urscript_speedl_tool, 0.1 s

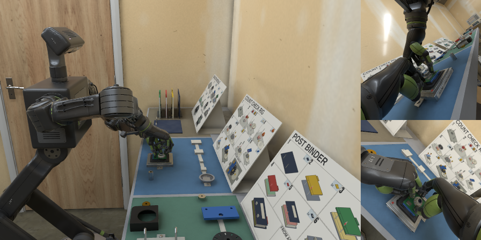R -80 518 1111, 6 100 2, 94 -6 33, 32, tips 15 23 124, 24 70 125, 6 70 125, -10 40 66, -21 39 59. L -83 530 1139, 47 65 -59, -40 76 52, 0, tips 21 -44 80, 17 -48 125, 6 -43 75, -10 -40 66, -22 -39 60. Base. Camera 565, 0 32 95, 100 -1 0

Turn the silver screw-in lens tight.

speedl(in_tool([0.005, 0.000, 0.002, 0.01, -0.01, -0.07]), a=5) # right
rq_move(178) # right
set_thumb([0.001, 0.024, 0.000]) # right
set_index([0.000, -0.029, 0.000]) # right
set_middle([0.002, -0.030, -0.001]) # right
set_ring([0.000, 0.000, 0.000]) # right
set_little([0.000, 0.000, 0.000]) # right
speedl(in_tool([0.000, 0.000, 0.000, 0.00, 0.00, 0.00]), a=5) # left
rq_move(255) # left
set_thumb([0.000, 0.000, 0.000]) # left
set_index([0.000, 0.000, 0.000]) # left
set_middle([0.000, 0.000, 0.000]) # left
set_ring([0.000, 0.000, 0.000]) # left
set_little([0.000, 0.000, 0.000]) # left
set_base([0.000, 0.000, 0.00])
